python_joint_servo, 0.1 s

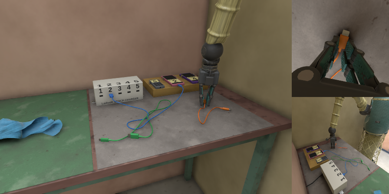R joints 129 14 -15 110 11 -18 28, 650 -439 23, 1 0 -100, -85 -52 -1, 17. Torso joints 816. Camera 333 307 394, 62 -67 -42, -74 -68 -1
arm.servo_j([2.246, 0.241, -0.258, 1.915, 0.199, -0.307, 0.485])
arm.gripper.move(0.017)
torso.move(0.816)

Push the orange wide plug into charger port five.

arm.servo_j([2.288, 0.209, -0.258, 1.917, 0.190, -0.352, 0.483])
arm.gripper.move(0.007)
